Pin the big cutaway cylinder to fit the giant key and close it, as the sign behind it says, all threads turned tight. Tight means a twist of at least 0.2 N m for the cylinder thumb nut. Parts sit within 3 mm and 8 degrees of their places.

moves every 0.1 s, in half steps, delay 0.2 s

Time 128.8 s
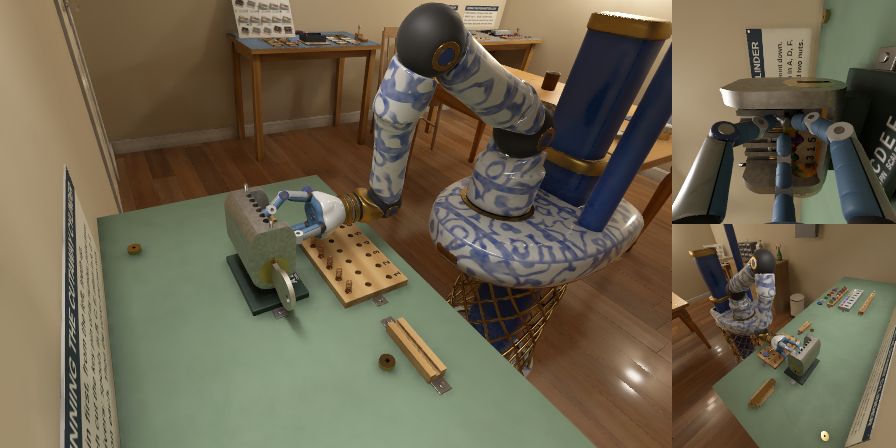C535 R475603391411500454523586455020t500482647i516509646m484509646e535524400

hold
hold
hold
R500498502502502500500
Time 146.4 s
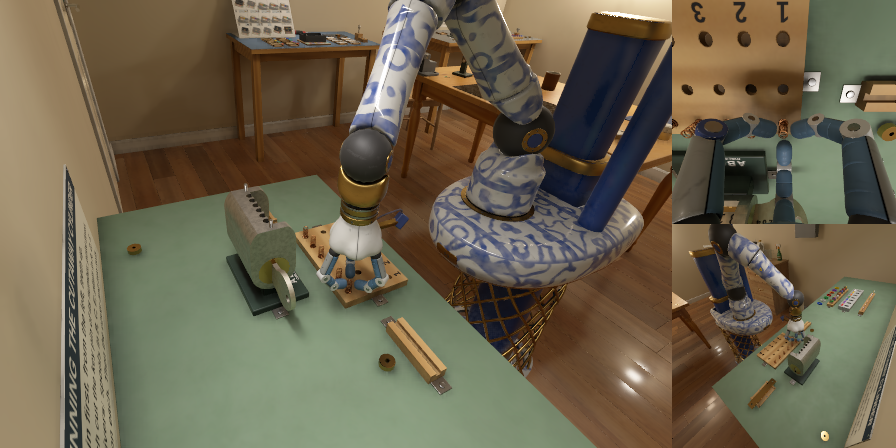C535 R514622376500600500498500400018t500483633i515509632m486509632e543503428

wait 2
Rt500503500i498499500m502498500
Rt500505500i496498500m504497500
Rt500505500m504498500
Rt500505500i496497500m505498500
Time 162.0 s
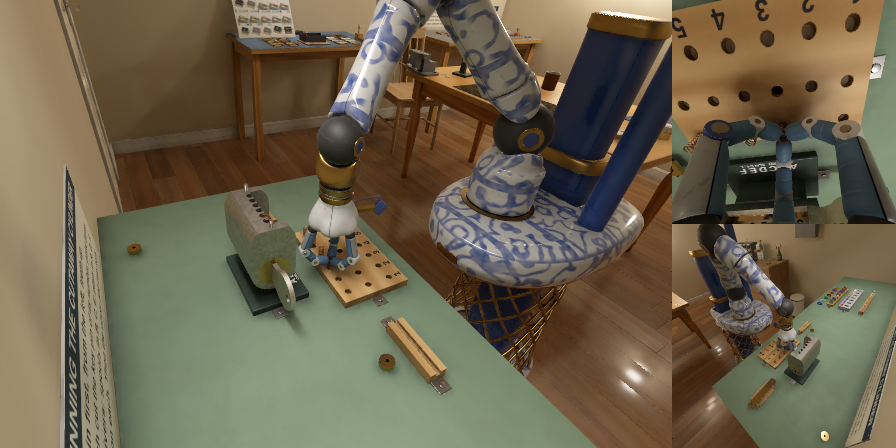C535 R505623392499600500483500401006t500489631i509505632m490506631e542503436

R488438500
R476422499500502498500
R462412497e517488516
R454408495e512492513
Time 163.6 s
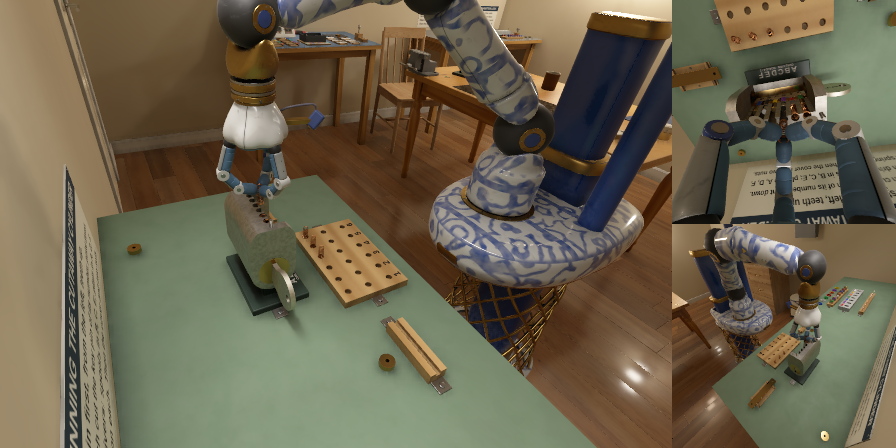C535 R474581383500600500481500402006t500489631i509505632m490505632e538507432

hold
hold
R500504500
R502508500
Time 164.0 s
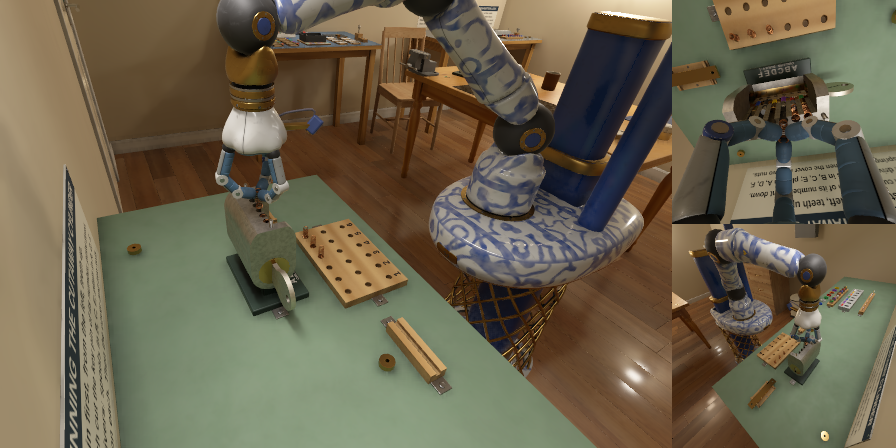C535 R474583383500600500481500402006t500489631i509505632m490505632e537508432

R502510500
R500510500
R500510500498500500500
R500510500
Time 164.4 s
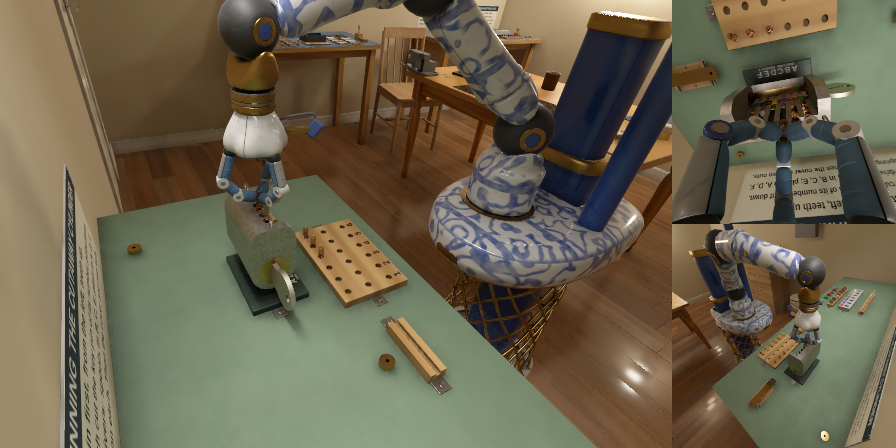C535 R474585383500600500481500402006t500489631i509505632m490505632e537508432

R500510500m509494493
R500510500t500505497i493496495m506496495
R500508500t500501499i498499499m502499499
Rt500499500i501500500m500501500
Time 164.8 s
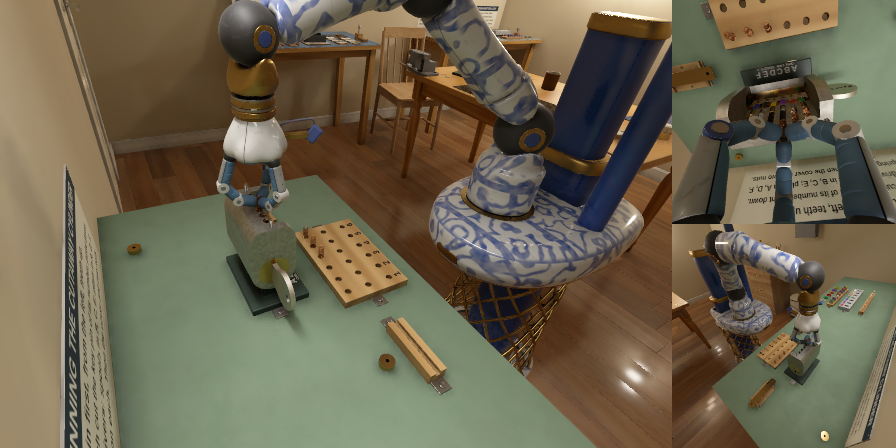C535 R474587383500600499481499402006t500489631i509505632m490505631e537508433

R500502500t500498500i501501500m499501500
R502502500t500498500i501501500m498501500
R502502500t500498500i502501500m498501500
R500500500t500497500i503502500m497502500
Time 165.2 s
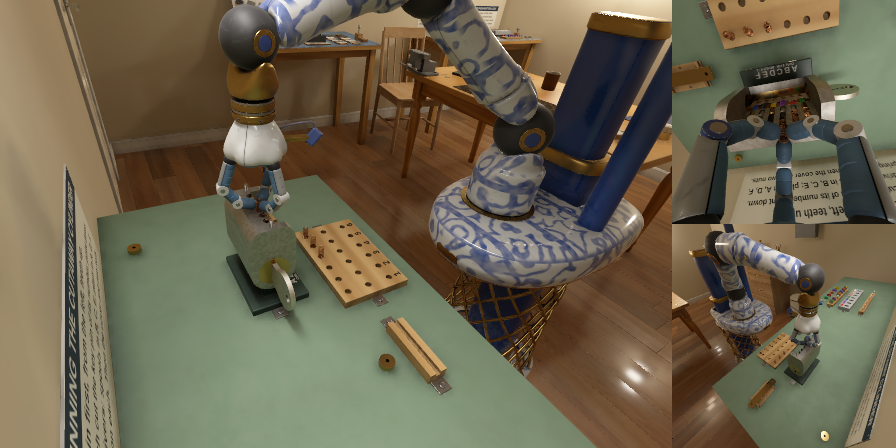C535 R474588383500600499481499402010t500487632i511506632m489506632e536509433

Ri504502500m498501500
Rm498501500
hold
Rt500499501i501501500
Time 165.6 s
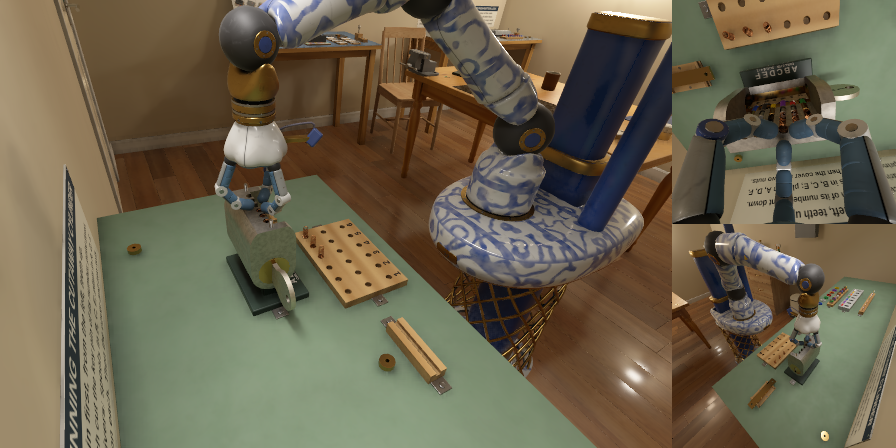C535 R474588383500600499481499402016t500484632i514508632m486508632e537508433

R500496500
R502484500
R509474504
R524478515m500500501
R542490527
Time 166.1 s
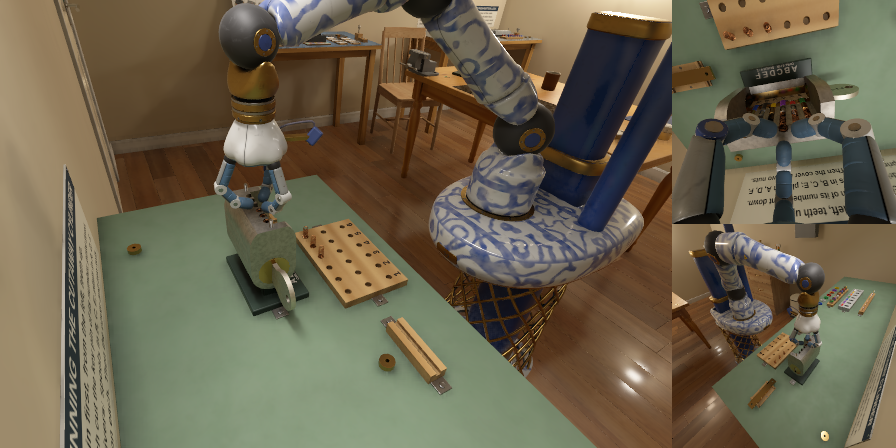C535 R474586383500600499481499402018t500483633i515509632m485508632e537508433

R564510539500502500500e548458536
R577528544e554458537
R573556545502504498500
R561578541502508498500
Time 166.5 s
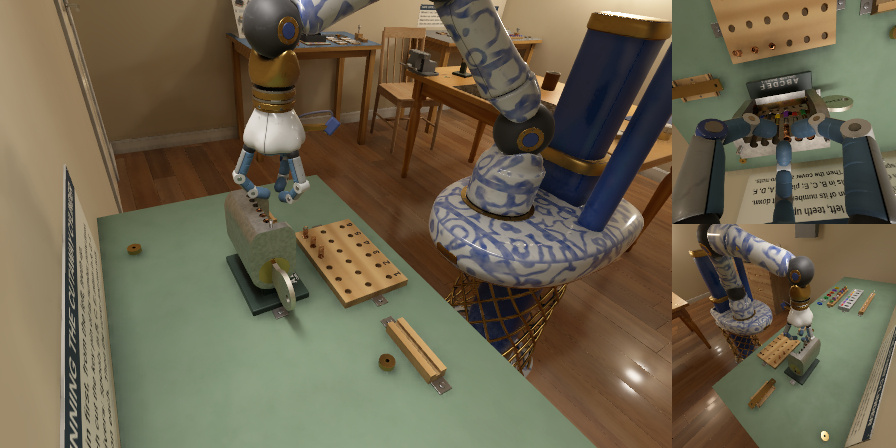C535 R482585387500600499481499402019t500483633i515509632m485508633e544501437

R548592534500510498500
R543592531500508498500
R532582525500506498500
R521572516500504500500
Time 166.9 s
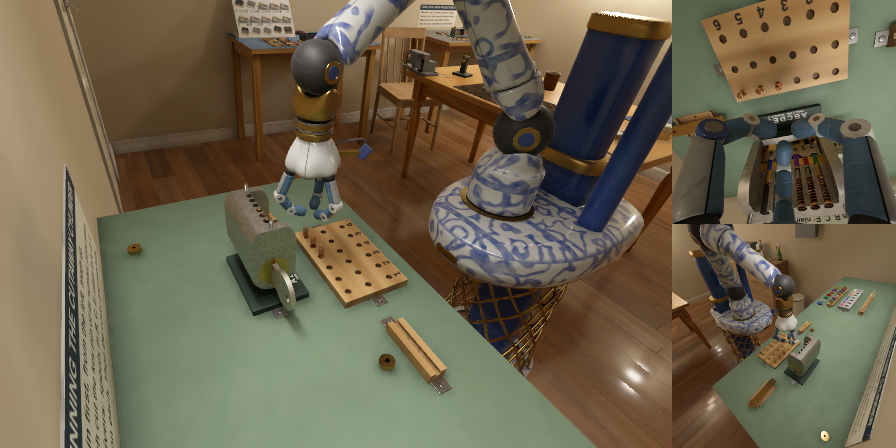C535 R496600396500600500476500403019t500483633i515509632m485508633e550497441

R511564508
R502556502500502500500
R498544500
R498530498
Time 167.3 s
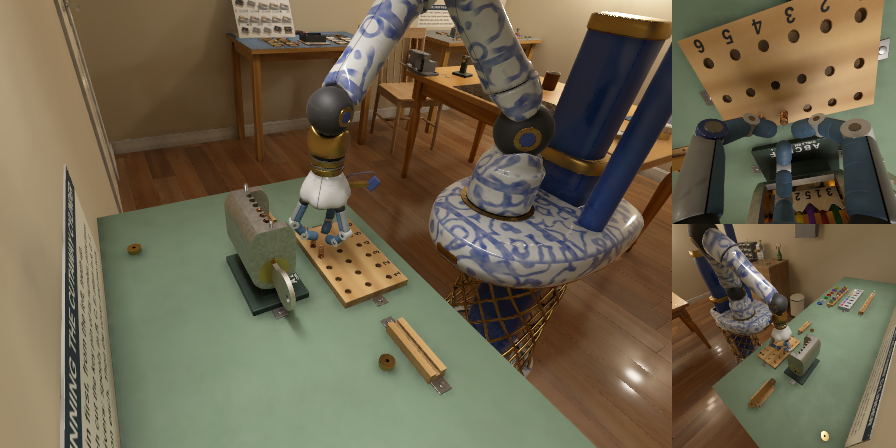C535 R501616400500600500473500404019t500483633i515509632m485508633e546500441

R498514498
R498504500
hold
hold
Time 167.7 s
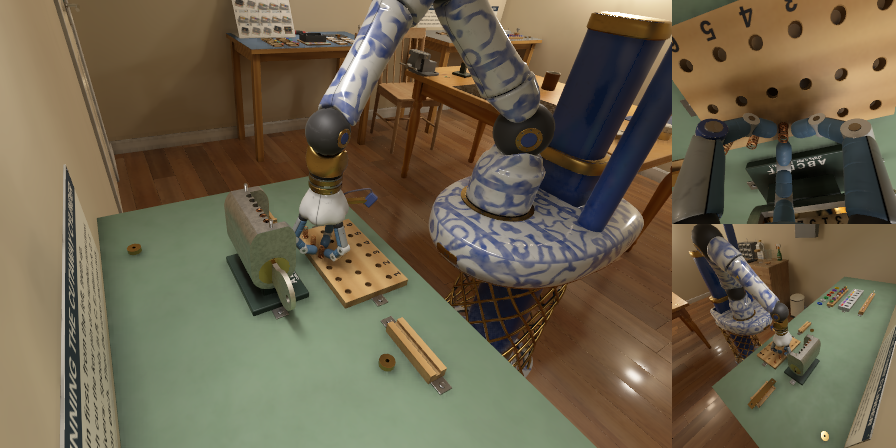C535 R500623399500600500472500404019t500483633i515509632m485508633e542503440

Rt500503500i497498500m503498500
Rt500505500i496498500m505497500
Rt500505500i496498500
Rt500505500i496497500m505497499
Rt500505500i496497500m505497499
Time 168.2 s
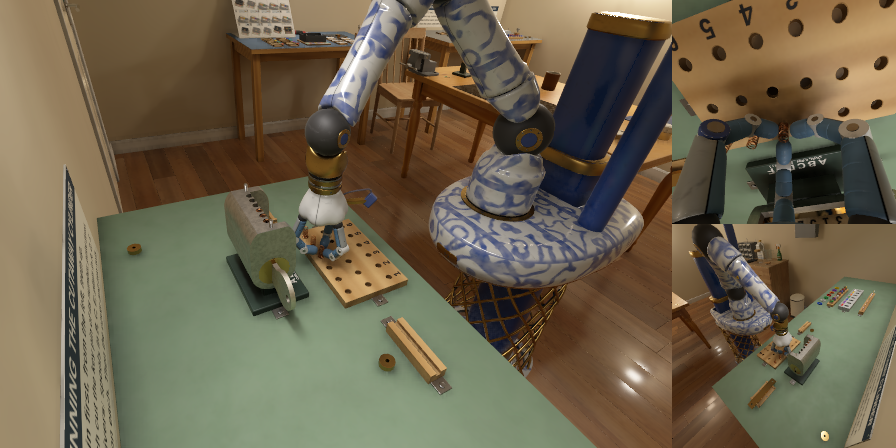C535 R500623399500600500472500404013t500485633i513508633m487507633e542503440

Rt500501499i498499499m503499498
Rt500503496i494497495m506497495
Rt500506494i490495491m510494491
R500496500t500507495i490494492m510494492
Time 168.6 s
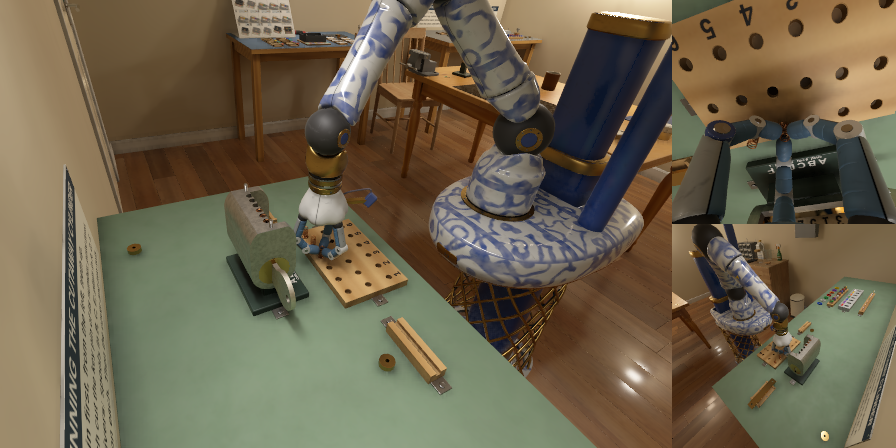C535 R500623399500600500472500404007t500488633i511506633m490506633e542503440

R500482500
R498466500e516488511
R493444496e522482512
R485430495
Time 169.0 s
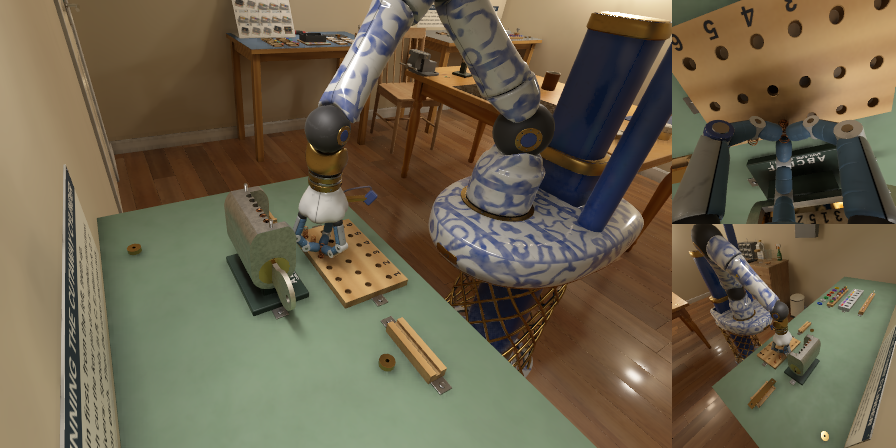C535 R500621399500600500472500404006t500489632i510506631m491505632e543503440

R473416491
R466410487
R460404484
R458406484
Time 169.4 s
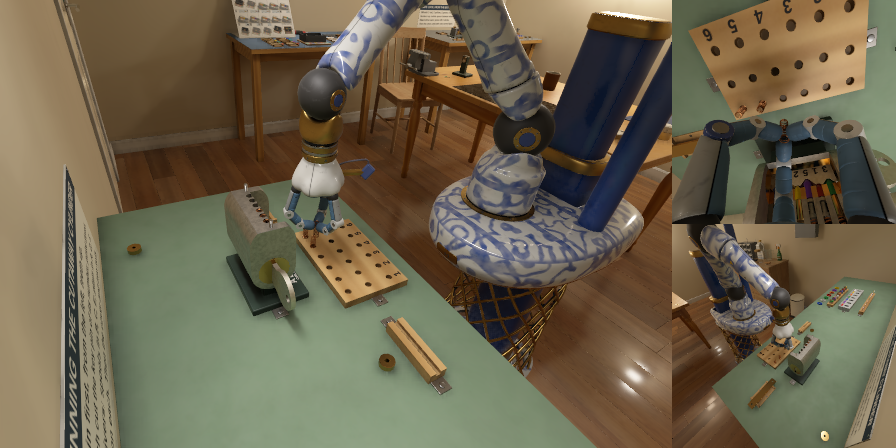C535 R496605398500600500472500404006t500489632i510506631m491505632e548498442

R457408481
R453420479
R440444472
R433470466
